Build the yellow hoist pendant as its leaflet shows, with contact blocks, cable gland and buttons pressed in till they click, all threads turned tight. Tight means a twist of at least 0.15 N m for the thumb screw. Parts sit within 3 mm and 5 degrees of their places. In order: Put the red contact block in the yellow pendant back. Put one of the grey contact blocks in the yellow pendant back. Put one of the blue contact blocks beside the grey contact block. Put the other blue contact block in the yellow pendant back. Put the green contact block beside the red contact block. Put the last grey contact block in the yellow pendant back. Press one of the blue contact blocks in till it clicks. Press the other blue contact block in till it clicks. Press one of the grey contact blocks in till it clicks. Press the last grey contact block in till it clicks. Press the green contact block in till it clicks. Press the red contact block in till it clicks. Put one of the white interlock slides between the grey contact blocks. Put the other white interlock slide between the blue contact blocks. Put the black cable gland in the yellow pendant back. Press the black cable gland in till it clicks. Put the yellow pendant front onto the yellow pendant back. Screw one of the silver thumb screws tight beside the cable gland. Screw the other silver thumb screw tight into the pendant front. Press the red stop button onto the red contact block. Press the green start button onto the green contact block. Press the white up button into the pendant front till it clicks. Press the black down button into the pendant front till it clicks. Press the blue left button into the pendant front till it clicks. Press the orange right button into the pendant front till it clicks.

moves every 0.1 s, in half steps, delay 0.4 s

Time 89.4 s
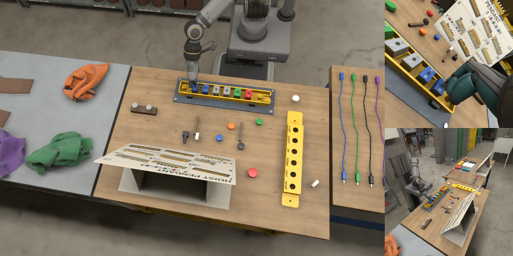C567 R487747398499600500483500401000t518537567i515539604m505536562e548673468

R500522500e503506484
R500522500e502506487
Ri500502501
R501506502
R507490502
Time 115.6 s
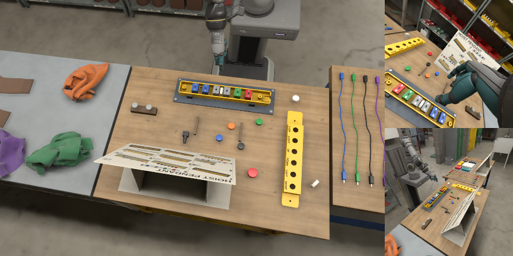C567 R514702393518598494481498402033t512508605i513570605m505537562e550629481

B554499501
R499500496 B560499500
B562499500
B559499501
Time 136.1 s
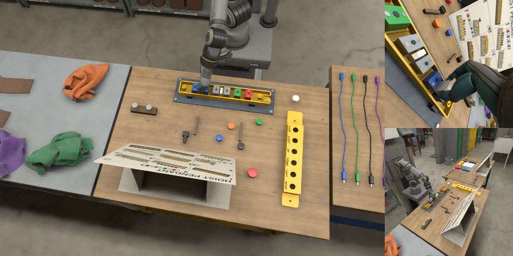C567 R493748396468594515486511402016t513518605i513555605m506538553e519671487

R501508497497500499500
R497506499494500494500e488504508
R494506502488500489500
R492508503484500484500
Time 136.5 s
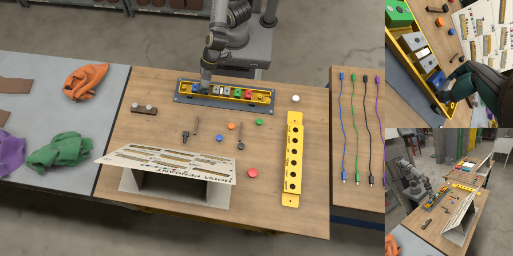C567 R493751396468594515487511402016t512518604i513555605m506538553e520671485

R493510504483500482500
R494508502487500486500
hold
hold
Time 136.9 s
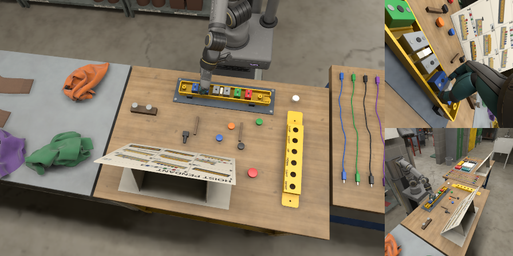C567 R493752396471595512487508401016t512518604i513555605m506538553e519671486

hold
R499500498t502512498
hold
hold
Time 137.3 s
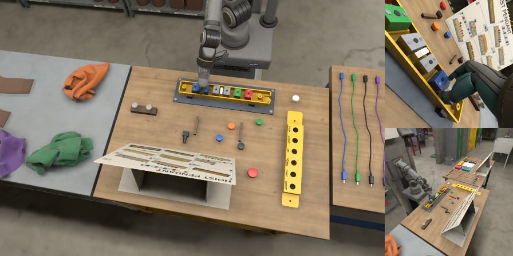C567 R493753396479598504487501401016t511518604i513555605m506538553e516673490

hold
Rt502511498i502490498
Rt501504499i501496499
Rt500499500i500501500
hold
Rt500498500i500503500
Rt500497500i500504500
Rt500494500i500506500
Rt500493500i500507500
Rt499492501i499508501
Rt499491500
Rt499490500i499510501
Rt499489500
Rt499488501i499512502
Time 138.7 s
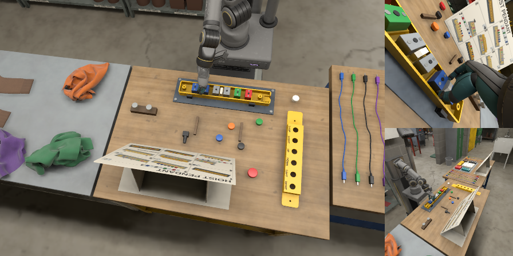C567 R493753396479598504487501401016t512518604i513555604m506538553e516673490

Rt499487501i499513502
Rt499486501i499514502
Rt499485500i499515501
Rt499484500i499516501
Rt499483500i499517501
Rt499482500i499518501
Rt499481500i499519501
Rt499480500i499520501
Rt500491501i499507501m500499509
R500502500t501500501i500498500m500499508
R498502501t501505500i501493499m500499504
Rt501506499i501492498m500500497
R498498501t501503500i501495499m500500497
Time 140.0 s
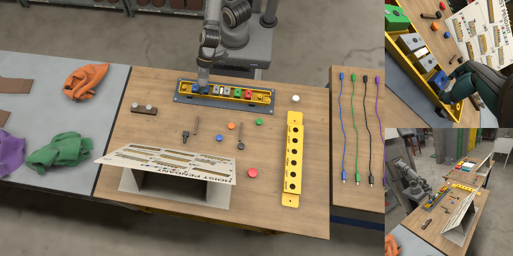C567 R493753396479598504487501401016t512517603i513555604m506538553e516673490

R498496501t501500500i500498500m500500497
R498490501t500498500i500499500m500500498
R500482500t500497500i499500500
R500478500t500496500i500501500m500500501
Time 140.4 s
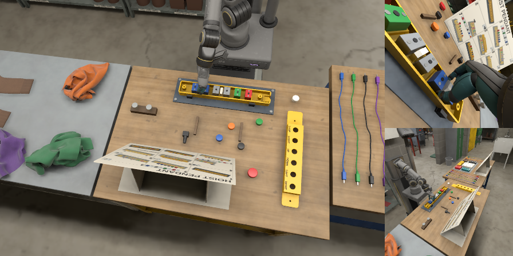C567 R493753396479598503487501401015t512518604i513555604m506537558e516673490

Rt500502500i500497500
Rt500502500m500500503
Ri500502500
Rt500501500i500499500m500500503
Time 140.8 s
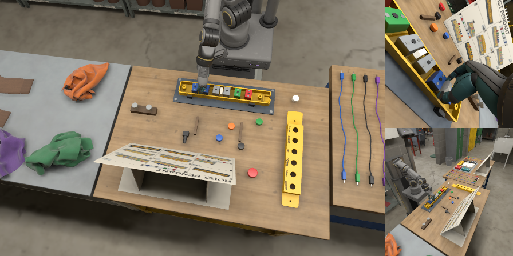C567 R493751396479598504487501401019t512515604i513556605m506537555e515673491

hold
Rt500502500i500496500
Rt501506499i501493498
Rt501511498i501489497m500500498
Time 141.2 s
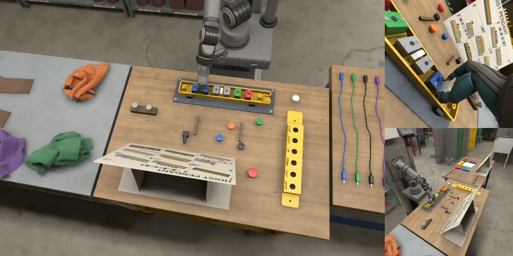C567 R493749396479598504487501401019t512515604i513556605m506537558e515673492

Rt501513498i502488496m500500497
hold
Rt501513498m500500497
hold
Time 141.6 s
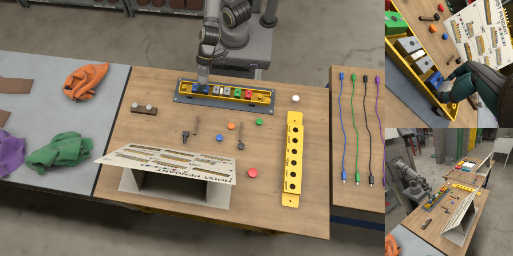C567 R493749396479598504487501401017t513516604i513554605m506536560e515673492

Rm500500497
hold
hold
R501502496508506510500m500501499
R504504494515512518500
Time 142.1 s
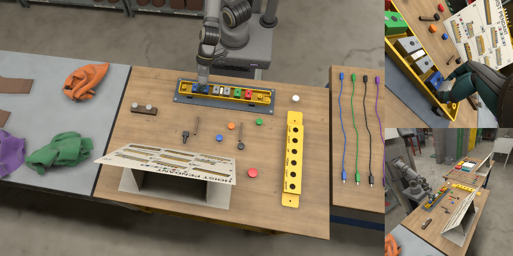C567 R493749396479598504487501401016t513517604i513554605m506537555e515673492

R506506494518512521500
R504506494515506518500
R503508497
R503508497
R502508499
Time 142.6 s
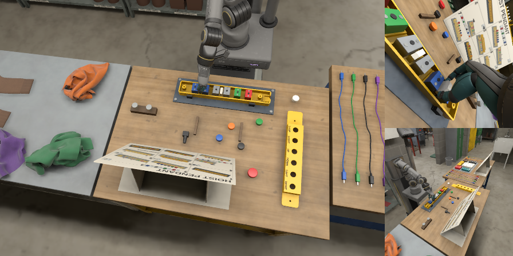C567 R493750396475596508484504401016t513517604i513554605m506537553e518672490

R502508499
R498506501496500495500
R496506501490500489500
R492506503486502484500
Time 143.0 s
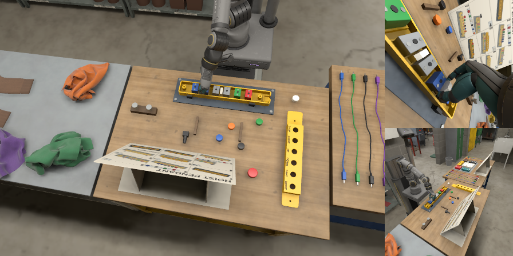C567 R493751395468593515481509402017t513517604i513554605m506538553e522671485

R492504503485502482500
R494504502489500487500
hold
hold
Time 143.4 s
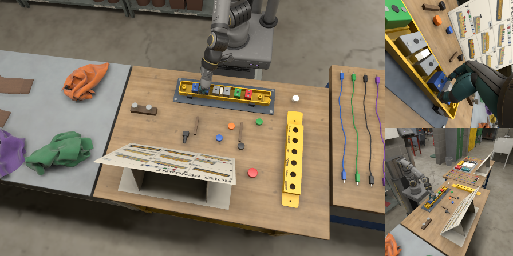C567 R493751396470594513482507402017t512516604i513554605m506538553e521671486

hold
R499500498
R497498499503502501500
hold
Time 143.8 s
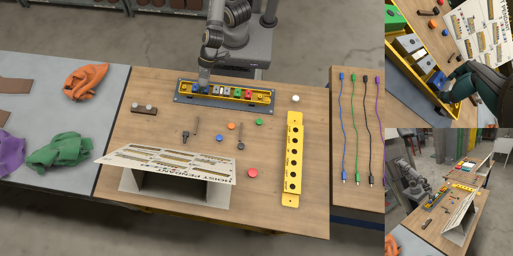C567 R493752396477597506482502402017t512516604i513553605m506538553e519672489

R496500499
hold
R496502499501500502500t503513497i501490497
R499502498500500506500
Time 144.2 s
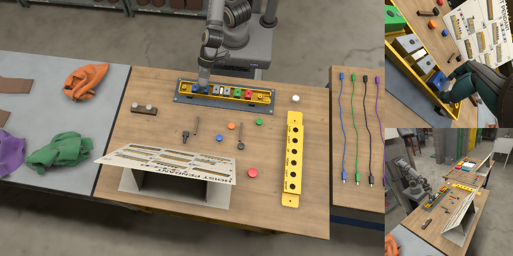C567 R493751396477597506482502402017t512516604i514553605m506538553e519672489

R502504499501500508500
R504504499502500512500
R504504499502500512500
R504504499502500512500
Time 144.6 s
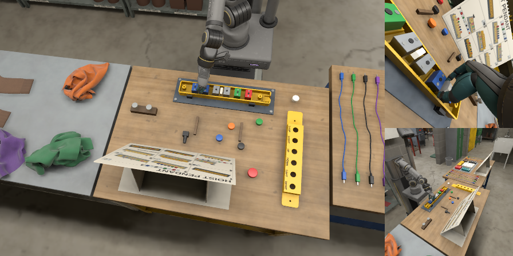C567 R492752396477597507481502402017t513516604i514554605m506538553e519672488

hold
R502502499502500506500
hold
hold
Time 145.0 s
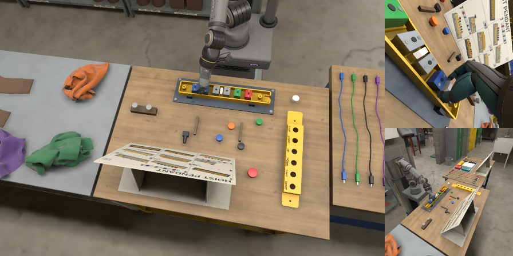C567 R493752396471595508481502402016t514517604i513554605m506538553e521671487

hold
Rt501509499i501491498
Rt500503500i500497500
Rt500499500i500501500
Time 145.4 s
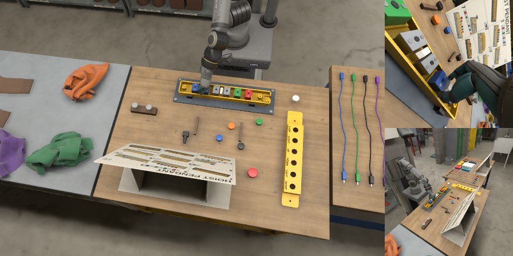C567 R493752396467594508481502402016t513517604i513555605m506538553e522671487

R497502499t500498500i500501500
Rt500497500i500502500
Rt500496500i500503500
Rt500492500i500510500m500500501
Rt500490500i500514500m500499505
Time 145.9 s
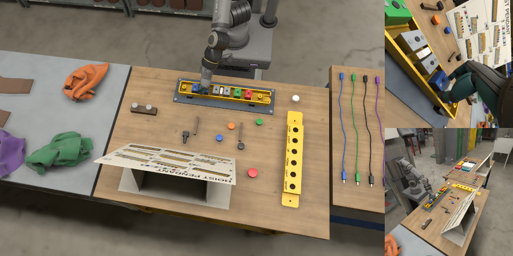C567 R493752396467594509481502402016t513517604i513555605m506538553e523671487

Rt500488500i500517500m500499506
Rt500486501i499519501m500499506
Rt499484501i499521500m499500505
Rt499482501i498523500
Rt499480501i498525500
Rt499477501i498527500
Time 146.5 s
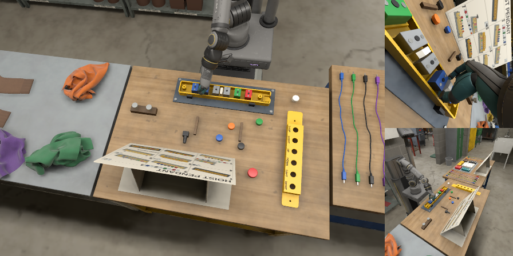C567 R493752396467594509480502402016t513518603i514556604m506537557e523671486

Rt499475500i498529499
Rt499473499i498530499
Rt499471498i498532498
Rt499469498i498534498
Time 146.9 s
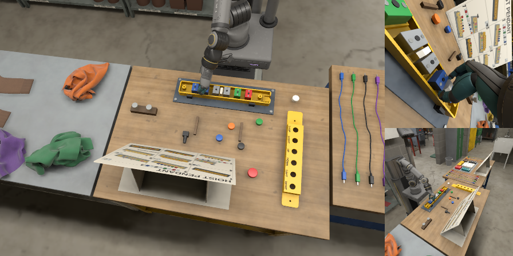C567 R493752396467594510480503402016t513518603i514557604m505536562e523671486

Rt499467497i498536497
R498500494t500465497i498538496
R498498494t500463495i498540494
R498494494t500461494i498541493
